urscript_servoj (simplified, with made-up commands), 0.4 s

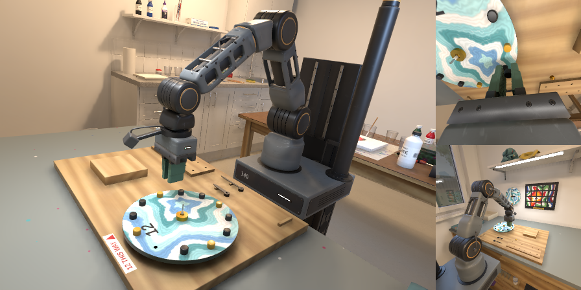R joints -3 27 98 0 55 3, 528 24 97, -1 -1 -100, 0 -100 1, 14. Torso joints 486. Base. Camera 858 517 393, -64 -69 -33, -75 65 12
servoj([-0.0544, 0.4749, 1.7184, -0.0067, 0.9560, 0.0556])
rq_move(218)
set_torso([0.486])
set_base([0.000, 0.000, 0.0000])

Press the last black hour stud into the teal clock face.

servoj([-0.1929, 0.6985, 1.3472, -0.0013, 1.0997, 0.1911])
rq_move(255)
